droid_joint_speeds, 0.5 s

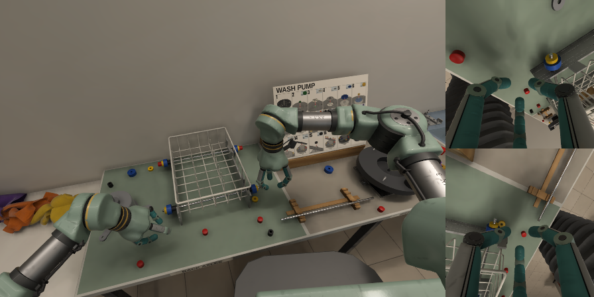R joints 101 9 -98 88 -110 111 39, 465 -4 997, -12 -10 -99, -99 -3 12, 36, tips 0 -26 146, 22 13 146, -22 13 146. L joints -24 80 25 126 -109 85 16, 351 367 943, 22 -39 -89, 97 21 14, 36, tips 0 26 147, 22 -13 147, -23 -13 146. Torso joints 366. Base. Camera 42 176 1571, 72 -3 -69, -6 -100 -2

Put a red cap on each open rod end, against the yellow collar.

[-0.21, 0.46, 0.00, 0.92, -0.51, -0.93, -0.66, 0.75, 0.000, 0.000, 0.000, 0.000, 0.000, 0.000, 0.000, 0.000, 0.000, -0.08, -0.26, 0.12, 0.10, 0.23, -0.19, -1.59, 0.75, 0.000, 0.000, 0.000, 0.000, 0.000, 0.000, 0.000, 0.000, 0.000, 0.000, 0.000, 0.000, 0.000]
